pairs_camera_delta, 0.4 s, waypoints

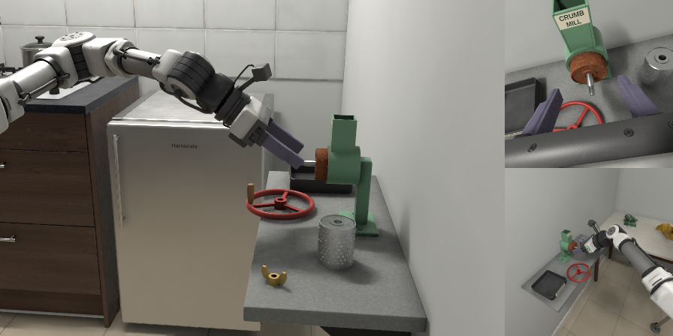R 75 -26 956, 80 58 13, -9 33 -94, 76. Base. Camera 421, 1 -94 -33

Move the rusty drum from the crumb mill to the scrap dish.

position x=+40 y=+18 z=+1 | base forward=+0 left=+0 turn_left=+0.0
